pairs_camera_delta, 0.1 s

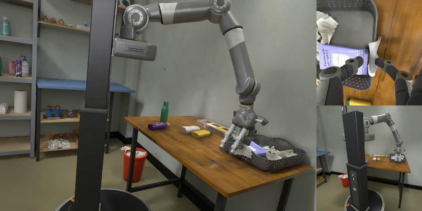R 415 182 1028, 7 95 32, -85 23 -48, 27, tips 0 -26 176, 30 124 157, 0 24 178, -30 124 157. Base. Camera 1162, 13 -97 -19

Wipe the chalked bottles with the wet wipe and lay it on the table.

position x=+0 y=-2 z=-1 rotation rx=-0.1 ry=-0.1 rz=-0.1 grip=-8 thumb thumb_x=+0 thumb_y=+4 thumb_z=+0 index index_x=+0 index_y=+0 index_z=+0 middle middle_x=+0 middle_y=-5 middle_z=+0 ring ring_x=+0 ring_y=+0 ring_z=+0 | base forward=+0 left=+0 turn_left=+0.0
